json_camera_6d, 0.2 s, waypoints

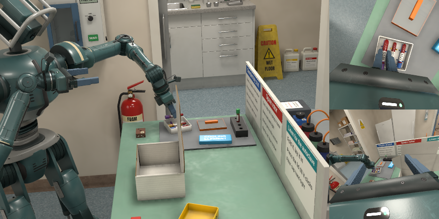R -253 -115 1538, 90 -15 41, 43 32 -84, 110. L 43 21 1984, 41 80 45, 28 36 -89, 11. Base. Camera 1716, -7 -93 -37
{"right": {"position": [-0.253, -0.115, 1.538], "rotation": [0.005, -0.935, -0.355, 0.434, 0.321, -0.842], "gripper": 0.110}, "left": {"position": [0.043, 0.021, 1.984], "rotation": [0.869, -0.488, 0.080, 0.281, 0.355, -0.891], "gripper": 0.011}, "base": [0.000, 0.000, 0.000]}

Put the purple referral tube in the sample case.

{"right": {"position": [-0.253, -0.114, 1.538], "rotation": [0.005, -0.935, -0.355, 0.435, 0.322, -0.841], "gripper": 0.110}, "left": {"position": [0.043, 0.025, 1.986], "rotation": [0.866, -0.493, 0.080, 0.284, 0.355, -0.891], "gripper": 0.008}, "base": [0.000, 0.000, 0.000]}
